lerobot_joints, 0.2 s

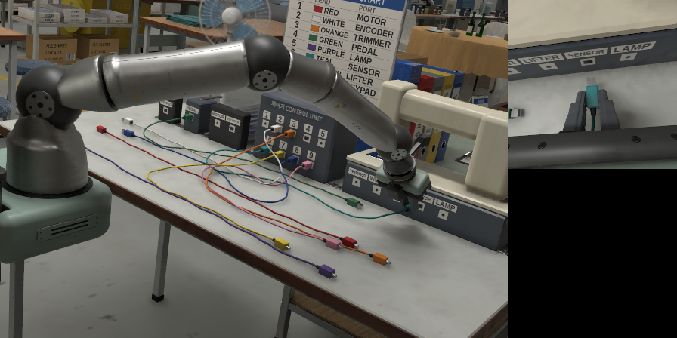R joints 51 68 31 59 -4 25 -41, 727 -414 857, 64 -2 -77, -4 -100 0, 15. Torso joints 514. Base. Camera -615 -978 1364, 75 58 -32, 64 -76 14
{"j1.pos": 51.3, "j2.pos": 68.0, "j3.pos": 31.1, "j4.pos": 59.2, "j5.pos": -4.3, "j6.pos": 24.9, "j7.pos": -41.1, "grip.pos": 13, "t1.pos": 514.2, "forward.pos": 0.0, "left.pos": 0.0, "turn_left.pos": 0.0}

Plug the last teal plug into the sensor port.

{"j1.pos": 50.8, "j2.pos": 70.5, "j3.pos": 32.2, "j4.pos": 55.8, "j5.pos": -4.8, "j6.pos": 26.8, "j7.pos": -43.5, "grip.pos": 0, "t1.pos": 514.3, "forward.pos": 0.0, "left.pos": 0.2, "turn_left.pos": 0.0}
